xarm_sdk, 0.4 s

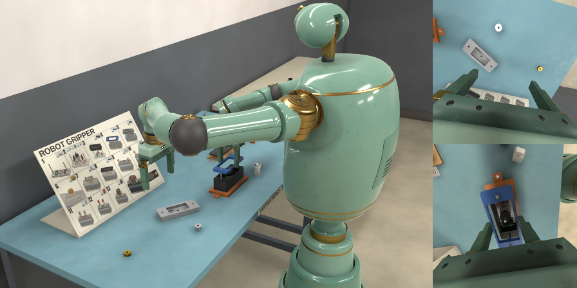R 387 14 100, 1 -1 -100, -100 -2 -1, 55. L 431 361 187, 1 0 -100, 0 100 0, 110. Base. Camera -372 1303 845, 49 -77 -41, -85 -53 -2
right.set_servo_cartesian([386.8, 13.6, 99.7, -179.7, -0.5, -88.9])
right.set_gripper_position(423)
left.set_servo_cartesian([430.5, 360.7, 187.0, -180.0, 0.4, 179.9])
left.set_gripper_position(850)
base.move(0.0, 0.0, 0.0)

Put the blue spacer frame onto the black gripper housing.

right.set_servo_cartesian([385.6, 14.9, 96.5, -179.5, -0.6, -88.8])
right.set_gripper_position(342)
left.set_servo_cartesian([430.9, 360.6, 186.8, -180.0, 0.4, 179.9])
